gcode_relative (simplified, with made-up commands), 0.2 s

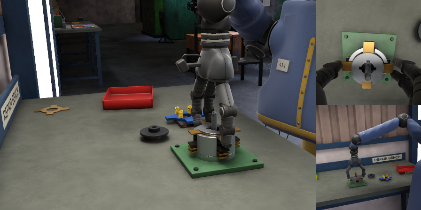R 702 273 76, 1 0 -100, -26 -97 0, 110, tips 0 -69 177, 15 63 178, -15 64 178. Base. Camera 1172 902 347, -45 -85 -27, -88 48 -4

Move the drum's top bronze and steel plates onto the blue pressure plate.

G91 G1 X0.0 Y-0.3 Z23.6 A0.0 B0.0 C0.0 S95.2
